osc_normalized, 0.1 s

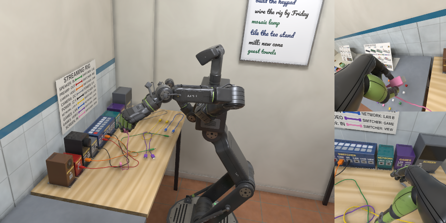R 468 -214 981, 13 46 -88, 95 -30 -2, 96, tips 15 -12 123, 21 106 124, 4 106 125, -13 107 122, -28 104 102. L 341 610 1248, 32 -5 -95, -73 -65 -21, 8, tips 17 -29 124, 16 -60 125, 7 -45 63, -10 -43 56, -22 -42 51. Base. Camera -31 1621 1826, 18 -89 -42, -98 -21 4

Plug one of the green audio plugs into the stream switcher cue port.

[0.000, 0.000, 0.000, 0.000, 0.000, 0.000, -1.00, 0.000, 0.000, 0.000, 0.000, 0.000, 0.000, 0.000, 0.000, 0.000, 0.000, 0.000, 0.000, 0.000, 0.000, 0.000, 0.000, 0.000, 0.000, 0.000, 0.000, 0.000, 1.00, 0.000, 0.000, 0.000, 0.000, 0.000, 0.000, 0.000, 0.000, 0.000, 0.000, 0.000, 0.000, 0.000, 0.000, 0.000, 0.000, 0.000, 0.000]
